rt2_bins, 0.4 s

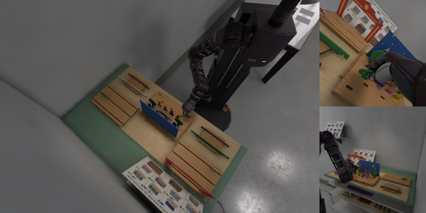R 347 -311 955, 15 -9 -98, 84 -51 18, 0, tips 13 32 104, 20 44 105, 5 45 105, -9 35 47, -18 35 43. Base. Camera 782 -425 1953, -42 -6 -90, -14 99 0

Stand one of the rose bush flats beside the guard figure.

0 117 112 114 126 126 126 255 128 128 128 128 127 128 128 129 128 128 128 128 128 128 128 128 128 128
